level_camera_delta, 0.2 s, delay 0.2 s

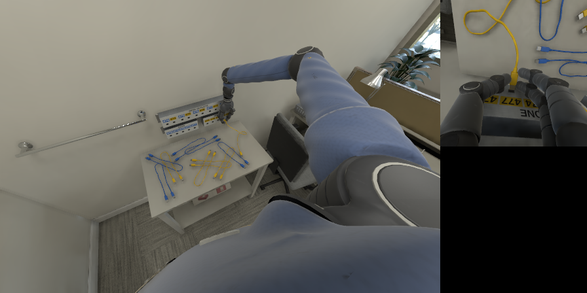R 39 774 890, -6 100 3, -84 -4 -54, 10, tips 0 -16 176, 15 18 177, -15 15 178. Base. Head -27 51. Camera 910, 0 78 62, 100 0 0

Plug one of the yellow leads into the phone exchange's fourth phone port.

R494499511500499500490t500511495i500492497m500490496 B500500500
